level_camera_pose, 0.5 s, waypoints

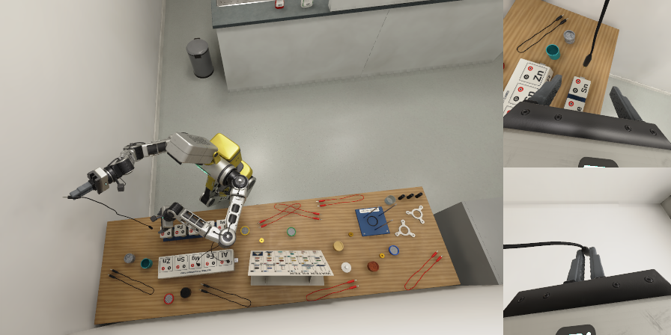R -704 908 321, -57 -38 -73, 40 -90 16, 11. L -573 1423 333, -63 77 -12, -19 0 98, 90. Base. Camera 2467, -5 91 42, 100 5 0
R324727330443462427540410516011 L357856333437577488481500598090 B500500500

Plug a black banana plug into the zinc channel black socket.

R324727330443462427540410516000
